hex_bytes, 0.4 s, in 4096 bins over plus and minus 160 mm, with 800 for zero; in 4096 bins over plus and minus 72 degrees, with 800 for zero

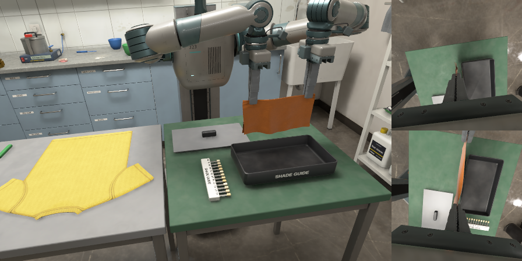R 170 328 784, 0 100 1, 13 1 -99, 2. L 359 328 812, 0 100 1, 14 1 -99, 2. Base. Camera 524, -3 48 88, 100 5 0

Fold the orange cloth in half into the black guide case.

71F9B2807800800800F7B7169A67FC800800800F7C800800800
